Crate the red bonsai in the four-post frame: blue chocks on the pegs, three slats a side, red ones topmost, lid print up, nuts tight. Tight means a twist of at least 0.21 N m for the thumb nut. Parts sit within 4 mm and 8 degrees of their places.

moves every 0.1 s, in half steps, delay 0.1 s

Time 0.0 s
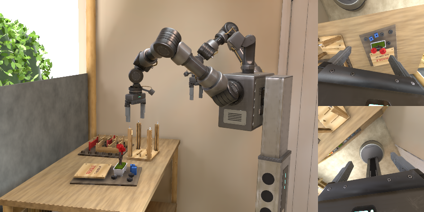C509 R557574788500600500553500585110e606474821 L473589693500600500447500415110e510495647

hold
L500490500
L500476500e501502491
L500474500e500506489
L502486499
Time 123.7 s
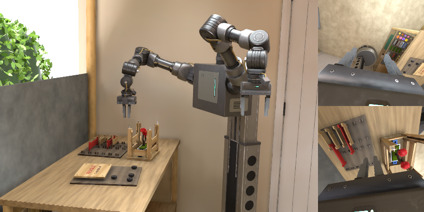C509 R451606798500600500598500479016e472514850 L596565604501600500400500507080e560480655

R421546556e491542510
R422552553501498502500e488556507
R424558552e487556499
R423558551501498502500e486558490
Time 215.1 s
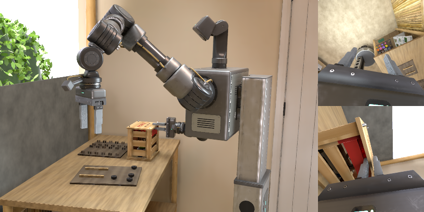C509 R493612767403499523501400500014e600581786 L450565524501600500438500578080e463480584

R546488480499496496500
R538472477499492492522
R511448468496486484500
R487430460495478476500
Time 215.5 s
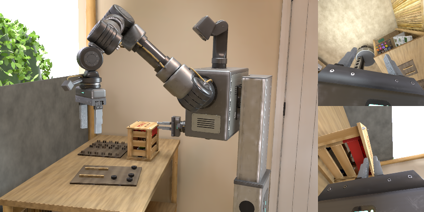C509 R501609764402502521498400501014e606577787 L450565524501600500438500578080e463480584

R473430452496474472500
R473442452497472469500
R475460452499472468500
R478476453501472470500
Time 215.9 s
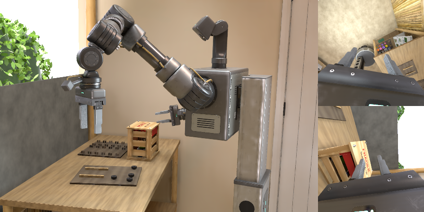C509 R497595754403523503477403501036e611557791 L450565524501600500438501578080e463480584

R479494455503474469500
R479502455503474469500
R477506457505474468500
R479506455505472468500e424480514
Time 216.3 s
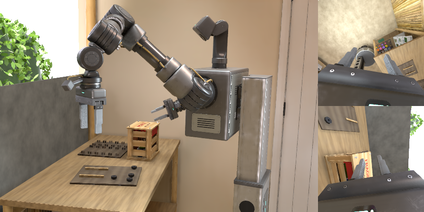C509 R492594745411543486458410494036e603553793 L450565524501600500438501578080e463480584

R479508457507472467500e411474512
R481508456509474469500
R481508456511474468500
R482506458512474470500
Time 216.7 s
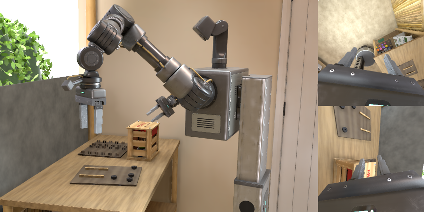C509 R488595736425561474442421480036e585548795 L450565524501600500438501578080e463480584

R482506458515474471500
R482506458515474471500
R482506458515474473500
R483506460515474473500
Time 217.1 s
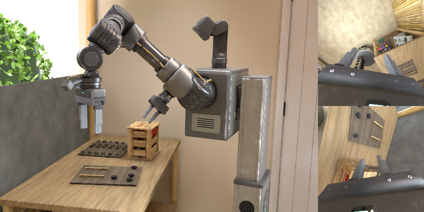C509 R484596727445577468433436461036e563541792 L450565524501600500438501578080e463480584

R483504460518474474500
R481504462519474476500
R481504462519474478500
R481504462521474477500e402456439
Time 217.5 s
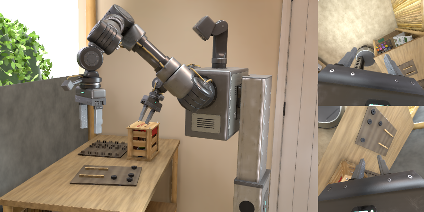C509 R481597719466589470432455442036e543534784 L450565524501600500438501578080e463480584

R481510460522474479500e405444429
R481520462525474480500e414434426
R480542465523474481500e416454419
R481564467523476483500e414490415
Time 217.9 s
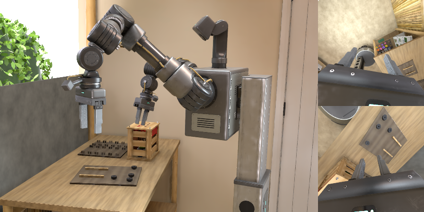C509 R477600711484597481439475424036e524523769 L450565524501600500438501578080e463480584

R484588474520478486500e426526428
R488604479517482489500
R490612485514486492500
R492612486513490495500
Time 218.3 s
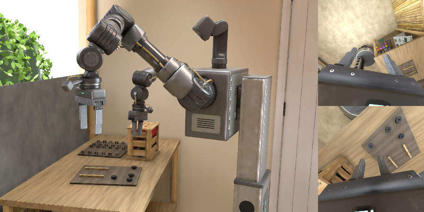C509 R473619706496600492449491414036e511531755 L450565524501600500438501578080e463480584

R493612488511490496500
R494606489507492497500
R495588493506494498500
R499564496
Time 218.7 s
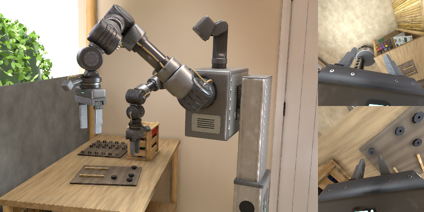C509 R472639704500600499455499411036e505543748 L450565524501600500438500578080e463480584

R500534500
hold
hold
hold
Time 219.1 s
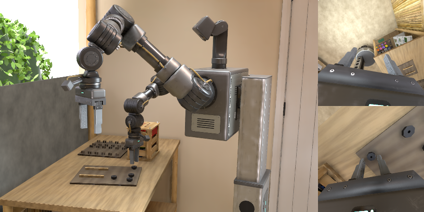C509 R472647704500600500456500410036e504549746 L450565524501600500438501578080e463480584

hold
R499516498
R499532496
R499540498
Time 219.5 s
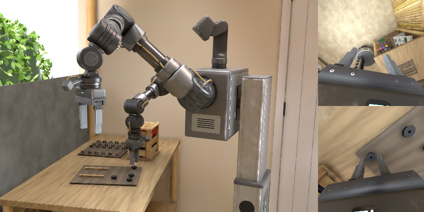C509 R472650703500600500456500410036e504551745 L450565524501600500438500578080e463480584

R498534501
R500520500
hold
hold
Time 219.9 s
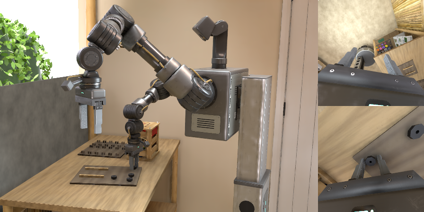C509 R471655703500600500456500410036e504554744 L450565524501600500438501578080e463480584

R500500500500500500464
hold
hold
hold
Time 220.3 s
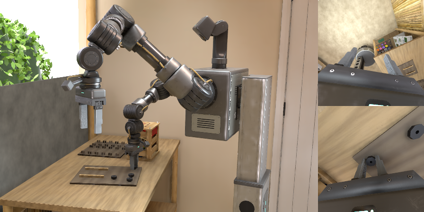C509 R471655703500600500456500410026e504555744 L450565524501600500438500578080e463480584

hold
hold
R501474502
R501446504500498500500
R506426517500494500500
